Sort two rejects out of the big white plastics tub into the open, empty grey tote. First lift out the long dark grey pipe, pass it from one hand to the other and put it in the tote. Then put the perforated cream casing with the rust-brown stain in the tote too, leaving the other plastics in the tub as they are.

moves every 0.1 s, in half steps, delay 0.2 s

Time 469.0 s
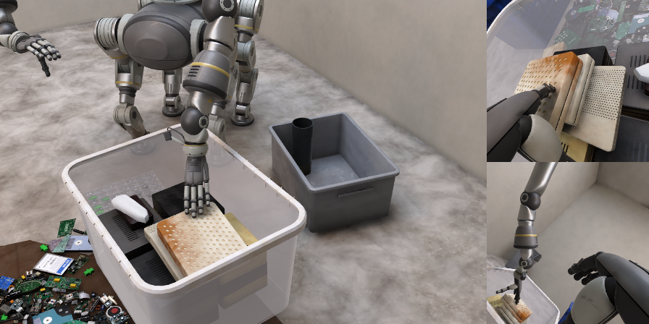C535 R361657609555569453555428459081t512489603i518589604m503590605r489590602l477585587e305581679 L463723541502596526504474596081t512510603i522380581m504370584r485378581l468396571e484616600

Lm500513512
L500500500m499513512
Lm499513511
Lm499514511
Lm500514510
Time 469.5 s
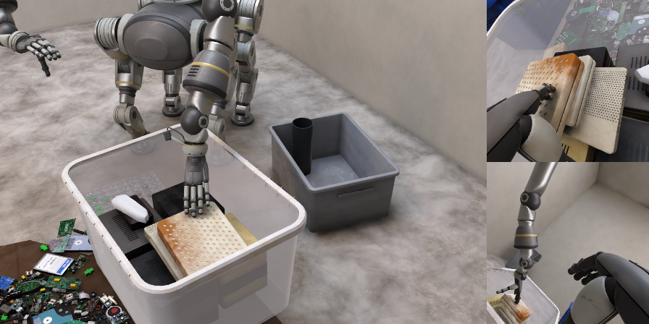C535 R361657609555569453555428459081t512489603i518589604m503590605r489590602l477585587e305581679 L463722540502597525504475597081t512510603i522380581m503376589r485378581l468396571e484616600

Lm501514510
Lm502514510
Lm503515509
Lm503515509
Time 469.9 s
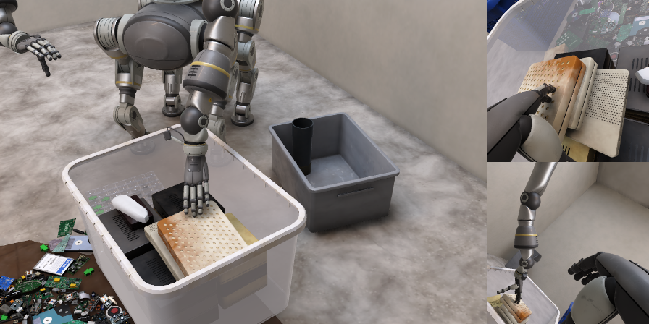C535 R361657609555569453555428459081t512489603i518589604m503590605r489590602l477585587e305581679 L463722540502597525504475597081t512510603i522380581m502379592r485378581l468396571e484616600

Lm503514509
hold
hold
hold
hold
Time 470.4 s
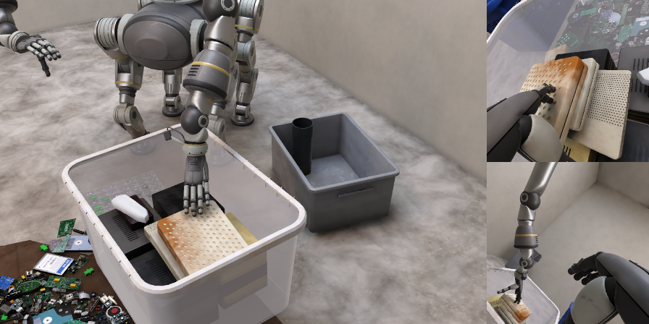C535 R361657609555569453555428459081t512489603i518589604m503590605r489590602l477585587e305582679 L463722540502597524504476597081t512510603i522380581m504382594r485378581l468396571e485616601

hold
L505508518
L507506528
L511504537
L514502540
L516502541
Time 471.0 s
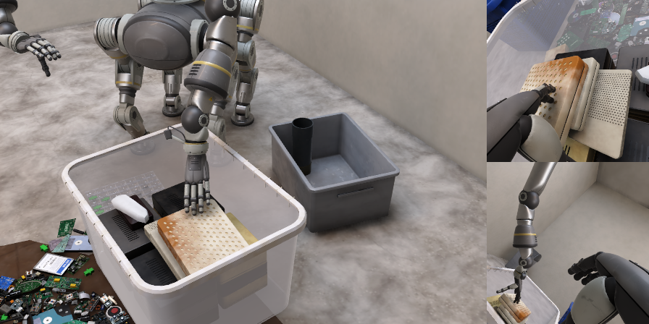C535 R361657609555569453555428459081t512489603i518589604m503590605r489590602l477585587e305581679 L464722542502597524504476597081t512510603i522380581m506382594r485378581l468396571e489617604

L514500536m500511506
L511492523m500511506
L509480509m501511506
L505470498m501509504e534486499
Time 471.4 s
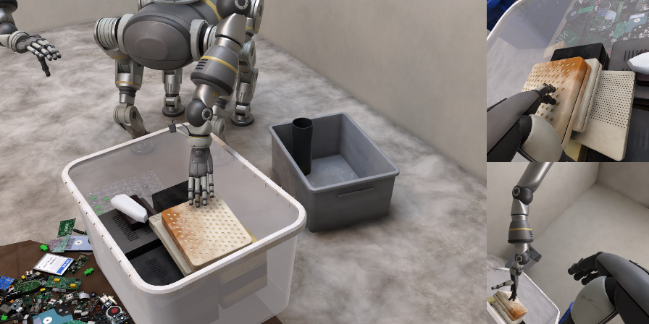C535 R361657609555569453555428459081t512489603i518589604m503590605r489590602l477585587e305581679 L466721549502597525505475597081t512510603i522380581m507387598r485378581l468396571e495617610

L503466493m501506502
L502478496
hold
L502500501
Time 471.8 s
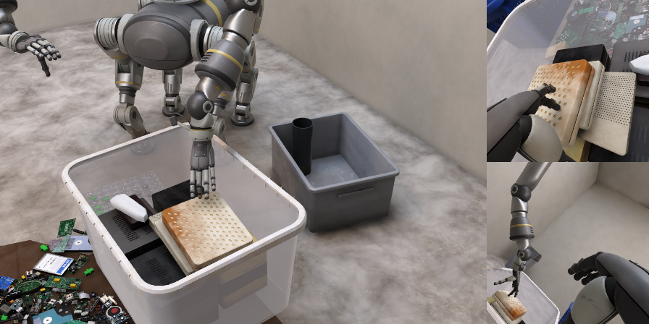C535 R361657609555569453555428459081t512489603i518589604m503590605r489590602l477585587e305581679 L467715549502596526504474596081t512510603i522380581m508399603r485378581l468396571e501615610

hold
hold
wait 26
L501490498500504500500t500497501i499507507m496511502r501510510l502503504
L501482498499510497500t500494502i495535524m496515502r504536521l509519517
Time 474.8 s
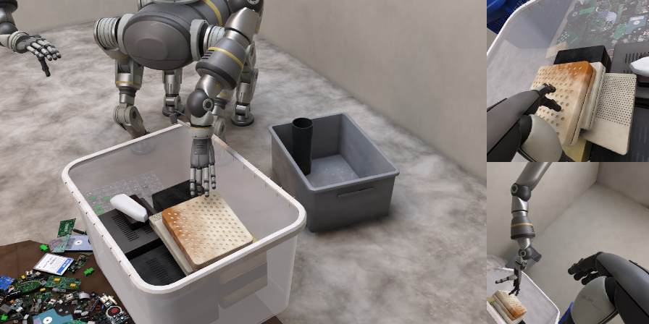C535 R361657609555569453555428459081t512489603i518589604m503590605r489590602l477585587e305581679 L467715549502596527504473596081t513510603i522380581m508400603r485378581l468396571e501615610

L502476496501526489500i495536523r504535519
L501476498500544482500t500496501
L501476498498558477500t500499500i499512504m499500500r501510502l502506504
L501482503498566472500t500495501i500507501m500501500l501503502
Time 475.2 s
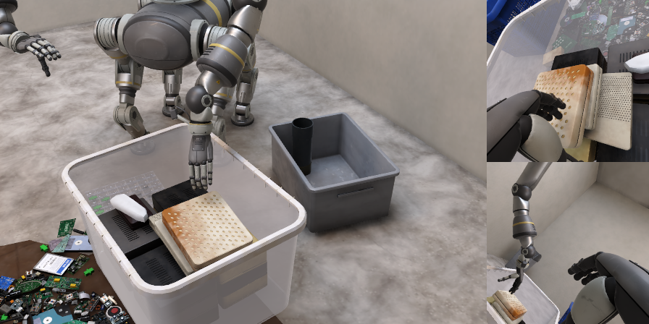C535 R361657609555569453555428459081t512489603i518589604m503590605r489590602l477585587e305581679 L468710548514596525520473594078t513505605i518414604m504414605r489413602l476414587e505613608

L502484501498570472500t500501500i500501500m500502500r500501500l500499499
L504486502498572472500t500498500i500502500m500502500r500501500l500501500
L505486503499570470500t500502499i500498500m500502500l500501500
L507488503499570470500e511478472
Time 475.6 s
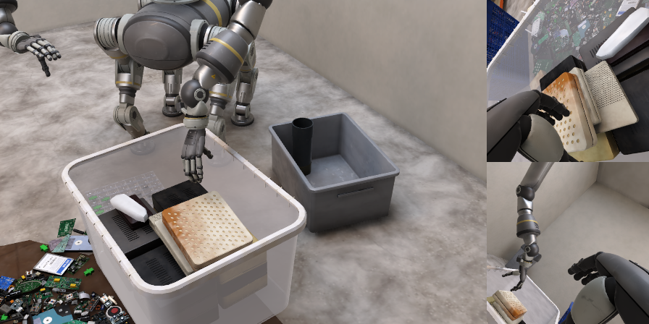C535 R361657609555569453555428459081t512489603i518589604m503590605r489590602l477585587e305581679 L469706548545589505562465570073t513503605i517419605m504416605r490416602l476416587e509609603

L507490503499570470500e511478472
L513492502499570470500e509480476
L514498502499570470500e505484480
L514502502497570470500e502486483
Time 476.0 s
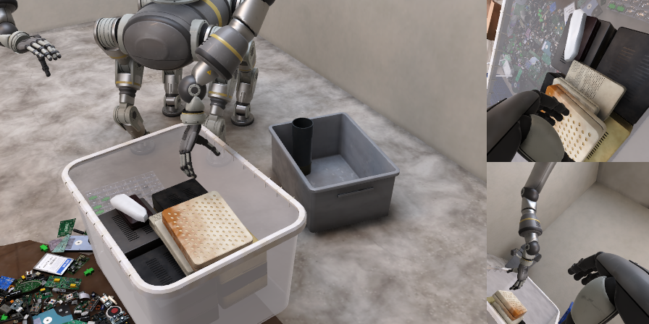C535 R361657609555569453555428459081t512489603i518589604m503590605r489590602l477585587e305582679 L471704548558579480579451538075t512504604i518417605m504417605r490417602l477417588e511604598

L514508502497570470500e499490484
L514512502497568470500e496492485
L516516503498568468500
L513516502500570469500
